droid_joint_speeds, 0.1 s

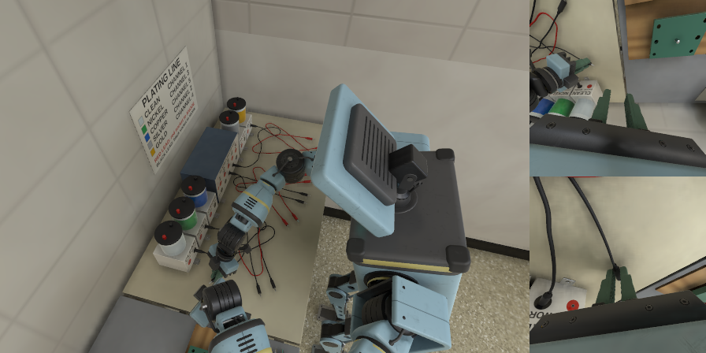R joints 101 -7 -108 62 84 -48 19, 542 156 26, 24 35 -91, -81 58 1, 11. L joints 127 67 -102 117 85 -69 32, 495 303 221, 40 -15 -91, 34 94 0, 26. Torso joints 469. Base. Camera 265 535 1109, 17 -62 -77, -96 -27 1

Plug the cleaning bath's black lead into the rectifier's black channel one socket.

[0.37, 0.58, -0.03, 0.81, -0.15, -0.11, 0.67, 1.00, -0.01, 0.00, 0.00, -0.01, 0.00, 0.01, -0.01, 0.77, 0.001, 0.000, 0.000, 0.00]
